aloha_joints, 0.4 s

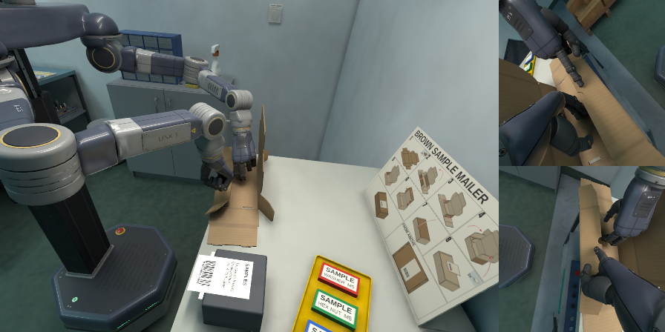R joints 32 85 -94 81 89 -77 -10, 484 -131 853, -26 -38 -88, 44 77 -47, 0, tips 32 83 88, 25 152 85, 5 40 64, -10 38 59, -21 38 54. L joints 20 79 -91 64 90 -62 -46, 571 44 826, 13 25 -96, -10 97 24, 39, tips 15 -21 124, 24 -76 126, 6 -72 125, -10 -40 66, -21 -39 59. Torso joints 517. Base. Camera 625 -649 1319, -3 83 -56, 99 8 6
[0.341, 1.373, -1.582, 1.114, 1.573, -1.081, -0.808, 0.40, 0.015, -0.021, 0.124, 0.024, -0.076, 0.126, 0.006, -0.072, 0.125, -0.010, -0.040, 0.066, -0.021, -0.039, 0.059, 0.559, 1.479, -1.641, 1.414, 1.552, -1.336, -0.175, 0.00, 0.032, 0.083, 0.088, 0.025, 0.152, 0.085, 0.005, 0.040, 0.064, -0.010, 0.038, 0.059, -0.021, 0.038, 0.054, 0.517, 0.000, 0.000, 0.000]

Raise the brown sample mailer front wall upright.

[0.343, 1.398, -1.567, 1.129, 1.574, -1.112, -0.790, 0.51, 0.015, -0.018, 0.124, 0.025, -0.088, 0.126, 0.006, -0.076, 0.125, -0.010, -0.040, 0.066, -0.022, -0.038, 0.059, 0.518, 1.480, -1.671, 1.372, 1.541, -1.366, -0.151, 0.00, 0.032, 0.083, 0.088, 0.020, 0.147, 0.092, 0.005, 0.040, 0.064, -0.010, 0.038, 0.059, -0.021, 0.038, 0.054, 0.516, 0.000, 0.000, 0.000]
